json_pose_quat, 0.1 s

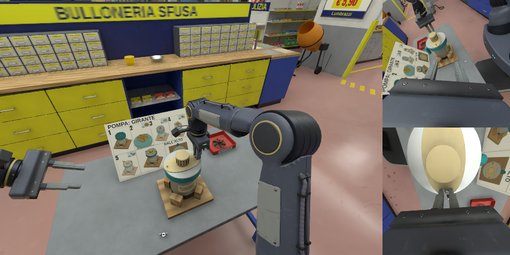R 532 -173 225, 0 0 -100, 98 17 0, 12. L 423 210 348, 8 -86 -51, -91 15 -40, 40. Camera 57 -22 740, 78 -20 -60, -26 -97 0
{"right": {"position": [0.532, -0.173, 0.225], "rotation": [0.001, -0.643, -0.766, 0.001], "gripper": 0.012}, "left": {"position": [0.423, 0.210, 0.348], "rotation": [0.236, 0.487, -0.720, 0.435], "gripper": 0.040}}

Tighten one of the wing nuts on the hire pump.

{"right": {"rotation": [0.002, -0.639, -0.769, 0.001], "gripper": 0.034}}
